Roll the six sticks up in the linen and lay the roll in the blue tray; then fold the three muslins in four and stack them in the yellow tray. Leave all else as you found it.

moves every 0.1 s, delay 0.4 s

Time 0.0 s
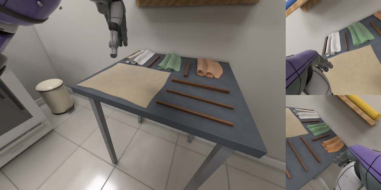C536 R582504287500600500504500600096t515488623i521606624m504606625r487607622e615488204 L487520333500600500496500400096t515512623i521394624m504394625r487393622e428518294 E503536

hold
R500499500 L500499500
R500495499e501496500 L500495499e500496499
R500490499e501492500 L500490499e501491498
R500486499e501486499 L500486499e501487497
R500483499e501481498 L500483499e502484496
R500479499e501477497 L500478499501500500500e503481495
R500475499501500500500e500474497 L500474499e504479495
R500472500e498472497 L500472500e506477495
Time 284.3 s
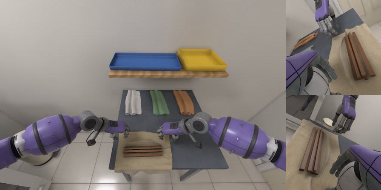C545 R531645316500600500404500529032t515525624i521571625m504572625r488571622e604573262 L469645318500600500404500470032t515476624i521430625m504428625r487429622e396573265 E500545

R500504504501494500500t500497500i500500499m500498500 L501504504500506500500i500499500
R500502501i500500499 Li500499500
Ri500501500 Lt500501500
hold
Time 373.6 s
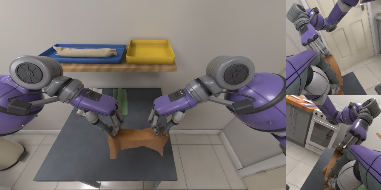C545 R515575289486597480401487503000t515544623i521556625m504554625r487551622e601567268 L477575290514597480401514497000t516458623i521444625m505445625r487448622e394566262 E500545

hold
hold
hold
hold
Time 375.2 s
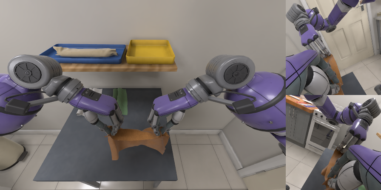C545 R514575289486597479401487503000t515544623i521556625m504554625r487551622e600567269 L477575289514597479401514497000t516458623i521444625m505445625r487448622e394566262 E500545

hold
hold
hold
hold
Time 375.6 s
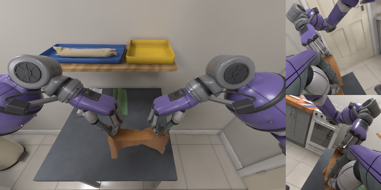C545 R514575289486597479401487503000t515544623i521556625m504554625r487551622e600567269 L477575289514597479401514497000t516458623i521444625m505445625r487448622e394566262 E500545

hold
R500504502 L500504501
R500509504 L499509503
R501514506 L499515506
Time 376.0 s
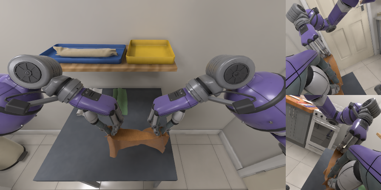C545 R514575289486597479401487503000t515544623i521556625m504554625r487551622e600567269 L477575289514597479401514497000t516458623i521444625m505445625r487448622e394566262 E500545

R501518508500500501500 L499518509
R501522513 L499522513
R501522517500500501500 L500522517500500499500
R500523520500500502500 L500523521500500498500
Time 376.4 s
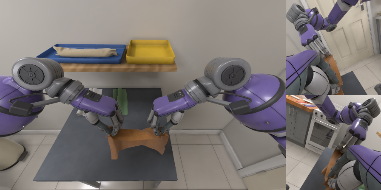C545 R514577290486597479401487503000t515544623i521556625m504554625r487551622e600568268 L476577290514597480401514497000t516458623i521444625m505445625r487448622e394566262 E500545

R500523522500501502500 L499523522500500498500
R500524522501501502500 L499523522501499498500
R501524522502501502500 L499524522502499498500
R501524522502500502500 L500525522503499498500
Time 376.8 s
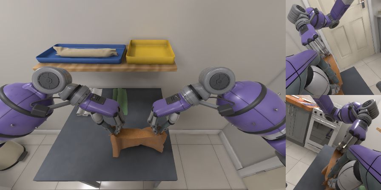C545 R515586296485597479401485503000t515544623i521556625m504554625r487551622e599571267 L476586296515597479401515497000t516458623i521444625m505445625r487448622e396570261 E500545

R500524521503500502500 L500525521503499498500
R500525520503501502500 L500524520503500498500
R500525519503501502500 L499524519502500498500
R501524518503501502500 L499524518502499498500
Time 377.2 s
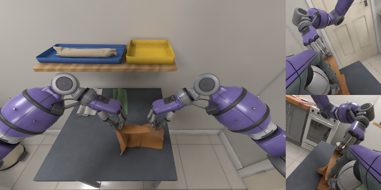C545 R515596305481596480402482504000t515544623i521556625m504554625r487551622e596575266 L476596306519596480402518497000t516458623i521444625m505445625r487448622e400574262 E500545

R500522516502500502500 L500523516503499498500
R500519513502500502500 L500519513
R500514509 L500513509502500499500
R501507505 L500507505
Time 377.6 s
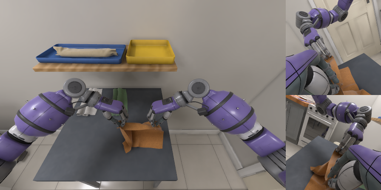C545 R515606314478596484402479504000t515544623i521556625m504554625r487551622e593578267 L476606314522596483402521497000t516458623i521444625m505445625r487448622e404577263 E500545

hold
L500500500
hold
hold
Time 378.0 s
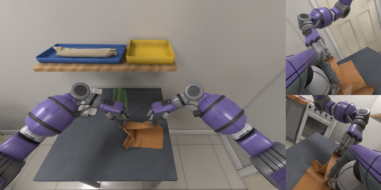C545 R515614319476596486403476503000t515544623i521556625m504554625r487551622e589581267 L476613319524596486403524497000t516458623i521444625m505445625r487448622e407580264 E500545

R499495495499500499500 L499494495499500501500
R498488489497500498500 L499488490497500503500
R497480483496499496500 L498480483495501505500
R497475479494499494500 L498475478493501506500
R496472476492499493500 L498471476492502506500
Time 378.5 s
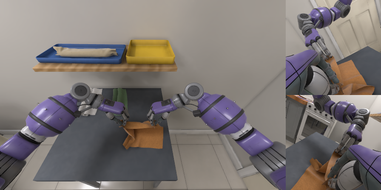C545 R515613319476596486403476503000t515544623i521556625m504554625r487551622e589581267 L476614319524596486403524497000t516458623i521444625m505445625r487448622e408580264 E500545

R495472476491498494500e504488509 L497472476491502505500
R494472476489498495500 L495472476490502505500e491486504
R494471476488498496500 L494472476488501504500e491486504
R493471476487498496500 L494472476487501504500
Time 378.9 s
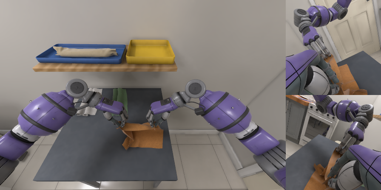C545 R514606312482596480402482504000t515544623i521556625m504554625r487551622e591578268 L475606312518596480402517496000t516458623i521444625m505445625r487448622e404577264 E500545

R492472476487498496500 L494472476487502504500
R492476478489499497500 L494475478488502503500
R493479480490499497500 L493479480489502503500
R493481482491499498500 L493481482491501502500
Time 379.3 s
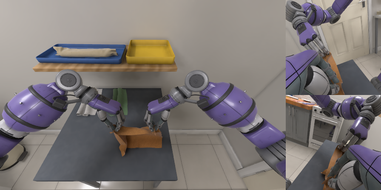C545 R512594302490594466401490504000t515544623i521556625m504554625r487551622e592574272 L473594302510594467401510497000t516458623i521444625m505445625r487448622e400572265 E500545

R492483483491498498500 L493483484492501502500
R492484484492498498500 L493484485492501502500
R492484485493499498500 L493484485492502502500
R494487488494499499500 L495487487494502501500
